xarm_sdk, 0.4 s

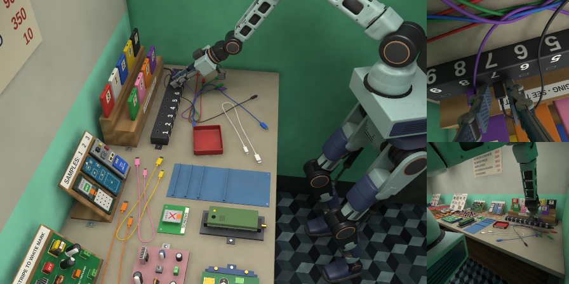R 676 -360 63, 73 -21 -65, 29 96 1, 25. Base. Camera 774 960 1044, -13 -69 -71, -98 18 0
arm.set_servo_cartesian([675.6, -360.2, 63.3, 179.0, 49.7, 162.4])
arm.set_gripper_position(154)
base.move(0.0, 0.0, 0.0)

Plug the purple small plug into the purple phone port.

arm.set_servo_cartesian([629.9, -353.0, 116.7, 185.0, 44.1, 165.6])
base.move(0.1, 0.0, 0.0)
